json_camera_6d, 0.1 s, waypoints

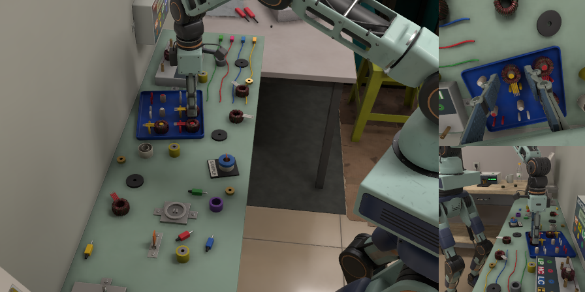R -74 -118 1447, 0 74 67, 5 67 -74, 50. Camera 933, 1 -74 -67
{"arm": {"position": [-0.074, -0.118, 1.447], "rotation": [0.999, -0.030, 0.036, 0.046, 0.671, -0.740], "gripper": 0.050}}

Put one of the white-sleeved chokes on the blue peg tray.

{"arm": {"position": [-0.061, -0.134, 1.430], "rotation": [0.999, -0.032, 0.036, 0.049, 0.673, -0.738], "gripper": 0.050}}
